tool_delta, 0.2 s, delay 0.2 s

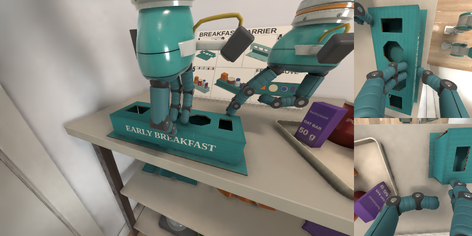R 197 110 214, -3 100 1, -94 -3 35, 37, tips 0 28 105, 12 82 143, -12 82 143. L -4 104 178, 6 98 21, -34 21 -92, 19, tips 0 16 146, 12 -20 146, -12 -20 146. Base. Head 20 28. Camera 171, 0 47 88, 100 0 0

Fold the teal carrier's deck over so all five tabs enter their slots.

R500498503502500500496t500500500i500493504m500499500 L500502507500500500501t500500500i500500503m500500501 B500500500 E501500
